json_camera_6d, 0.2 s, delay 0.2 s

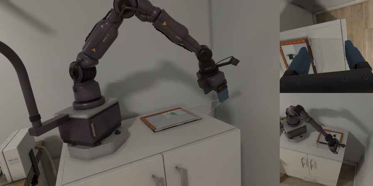R 298 2 703, 44 76 48, 34 36 -87, 75. Camera 358, -14 -96 -22
{"arm": {"position": [0.298, 0.002, 0.703], "rotation": [0.832, -0.545, 0.105, 0.344, 0.357, -0.868], "gripper": 0.075}}

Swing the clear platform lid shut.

{"arm": {"position": [0.273, -0.048, 0.749], "rotation": [0.802, -0.576, 0.155, 0.331, 0.214, -0.919], "gripper": 0.060}}
